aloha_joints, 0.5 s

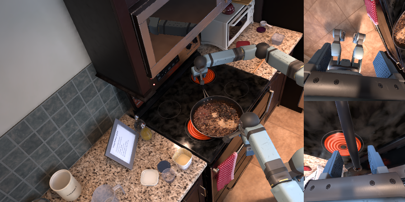R joints 71 70 -64 81 65 -97 88, 610 -680 130, 5 -30 -95, 99 15 0, 56. L joints 108 15 -85 96 -72 98 -98, 511 -13 308, 0 0 -100, 0 -100 0, 94. Torso joints 299. Camera 792 646 1450, 8 -66 -74, -98 8 -18
[1.880, 0.268, -1.477, 1.670, -1.254, 1.711, -1.703, 1.00, 1.245, 1.217, -1.122, 1.413, 1.130, -1.690, 1.543, 0.60, 0.299]

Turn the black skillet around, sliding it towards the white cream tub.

[1.880, 0.268, -1.477, 1.671, -1.253, 1.711, -1.702, 1.00, 1.205, 1.215, -1.128, 1.388, 1.123, -1.636, 1.536, 0.48, 0.299]
